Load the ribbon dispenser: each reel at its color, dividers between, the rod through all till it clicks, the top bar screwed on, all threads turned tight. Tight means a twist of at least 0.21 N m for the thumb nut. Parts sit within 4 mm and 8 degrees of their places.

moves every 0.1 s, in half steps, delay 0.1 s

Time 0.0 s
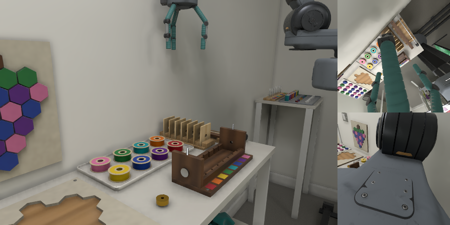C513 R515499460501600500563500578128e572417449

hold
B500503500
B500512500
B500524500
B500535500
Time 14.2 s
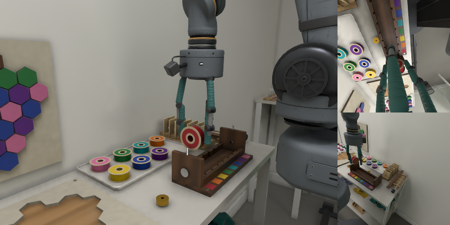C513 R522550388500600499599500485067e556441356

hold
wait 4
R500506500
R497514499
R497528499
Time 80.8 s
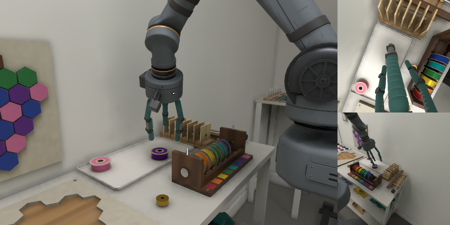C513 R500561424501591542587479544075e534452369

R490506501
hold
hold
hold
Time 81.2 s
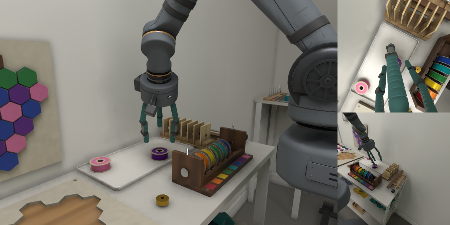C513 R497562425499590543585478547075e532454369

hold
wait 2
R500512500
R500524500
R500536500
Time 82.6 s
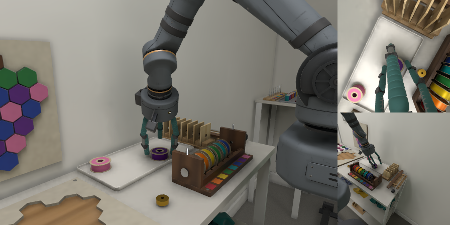C513 R497572425499590543585478547075e528460371

hold
hold
R500500500500500500496
hold
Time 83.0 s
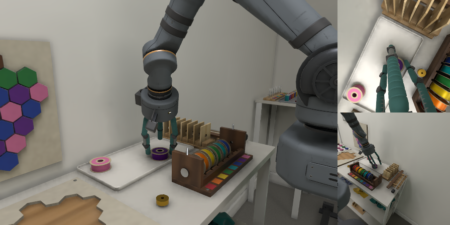C513 R497572425499590543585478547068e528460371

hold
R500498500
R502492499
R507480502500502500500
R516468505496506501500
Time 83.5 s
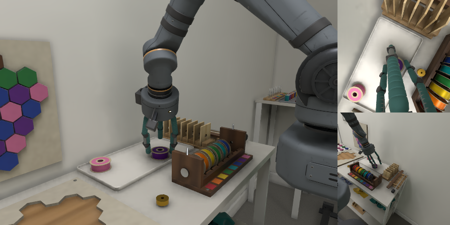C513 R498571425499590544586478547067e529460371

R535454511491512505500
R557442519487518506500
R577436523484524508500
R589436527480530509500
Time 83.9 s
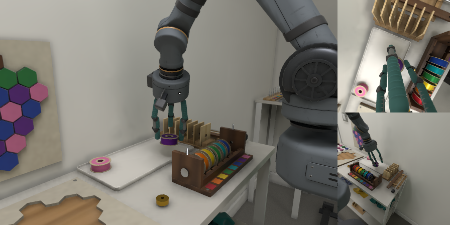C513 R507560428499593538591485539067e536451372

R594438530477532508500
R596442529477530508500
R600458530479530507500
R605474531478532505500
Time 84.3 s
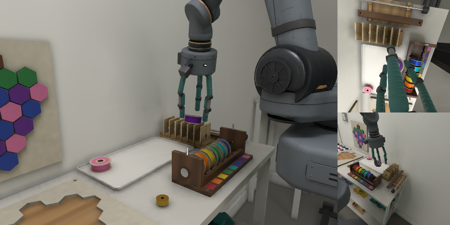C513 R527547434499597522598497519067e550443374

R607492532478532503500
R606506533479530501500
R594518528483528499500e514510563
R575526522485524501500e513514559
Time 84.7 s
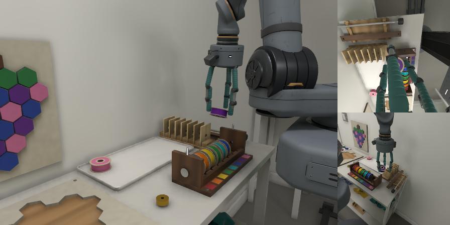C513 R550546440499600507600501496067e556442383

R548524512491516499500
R528520510495510497500
R514512504
hold
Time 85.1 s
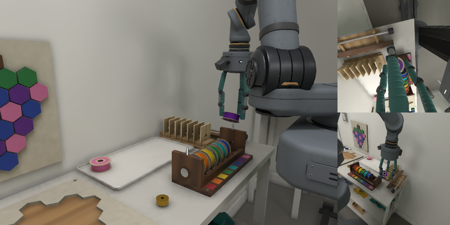C513 R559551443500600500599500485067e558444394

hold
hold
hold
hold
hold
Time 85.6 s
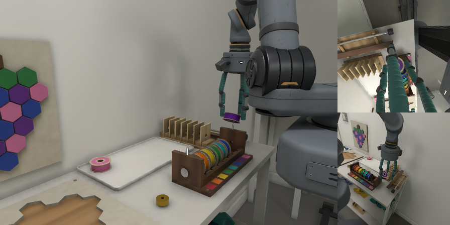C513 R559551443500600500599500485067e558444394

R497508499
R495520497
R497530497498500501500
R497536497
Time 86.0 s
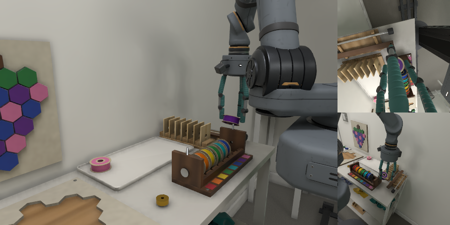C513 R559554443500600500599500485067e558445395

R497540499
R497538497
R492534490
R489528485
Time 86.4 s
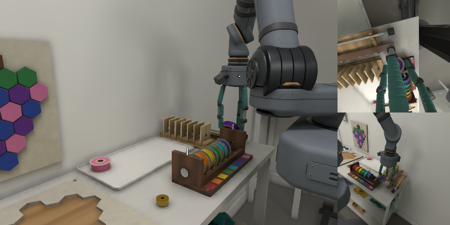C513 R558562442500600499599500484068e558447400

R489518485
R491508486
hold
R496498493
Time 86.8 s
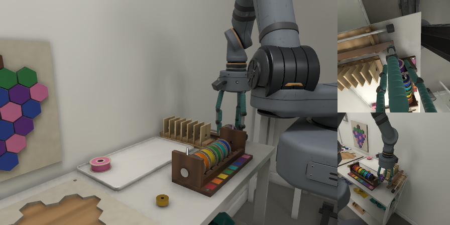C513 R557565441500600500599500484067e557448400

R499488498
R503468503
R507434508
R509410510
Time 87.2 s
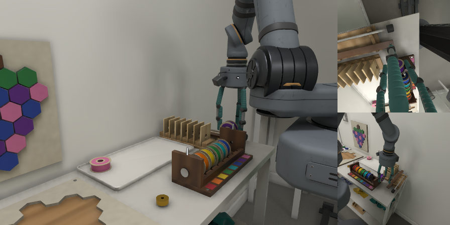C513 R557560441500600499599500485067e558447399

R503408497
R494420481
R480450452
R467484427
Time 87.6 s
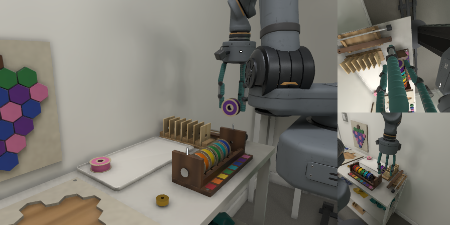C513 R558543440500600500599500485067e558442388

R467514427
R475532443
R487542468
R496544489
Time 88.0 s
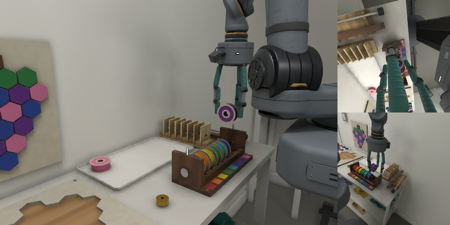C513 R551545425500600500599500485067e557441375

R500526500
hold
R500500500
hold
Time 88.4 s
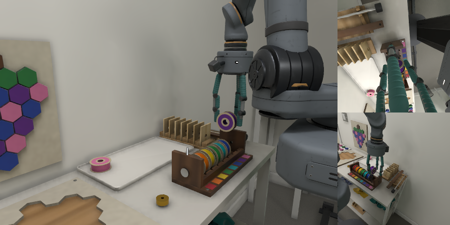C513 R551550424500600499599500485067e557441378

hold
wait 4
R500506500
R500514500
R500530500
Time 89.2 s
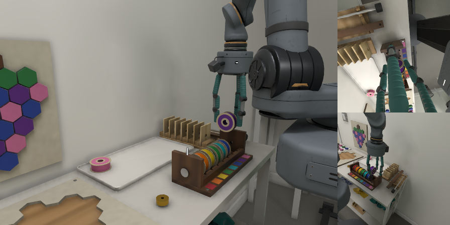C513 R551551424500600499599500485067e556441378

R500546500
R498558501
R500560500502500499500
R500550500
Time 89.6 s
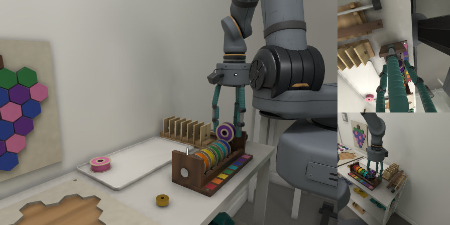C513 R551560424500600499599500485067e556443385

R500538500e500518519
R499524498e498514513
R499512498e499508509
R501504502
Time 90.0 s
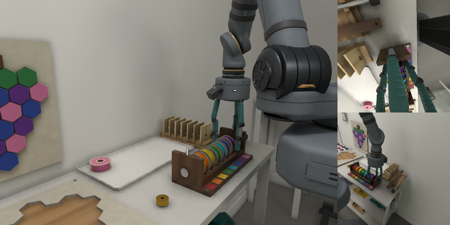C513 R551569424500600500599500485067e555447392

hold
hold
hold
R500500500500500500510
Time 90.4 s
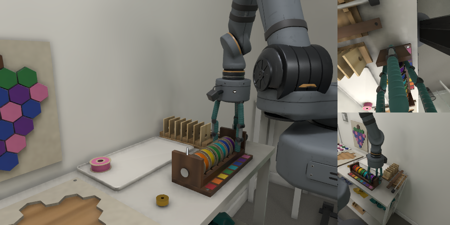C513 R551570424500600500599500485067e555447392

R500500500500500500508
hold
hold
hold
